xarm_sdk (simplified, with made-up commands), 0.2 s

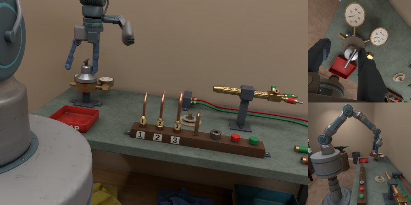R 620 -178 129, 1 0 -100, -2 -100 0, 72. Camera -398 -164 404, 91 -22 -36, -20 -98 9
arm.set_servo_cartesian([620.1, -177.7, 128.8, 180.0, -0.5, -1.2])
arm.set_gripper_position(683)

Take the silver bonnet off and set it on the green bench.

arm.set_servo_cartesian([620.1, -177.7, 128.8, 180.0, -0.5, -1.0])
arm.set_gripper_position(305)
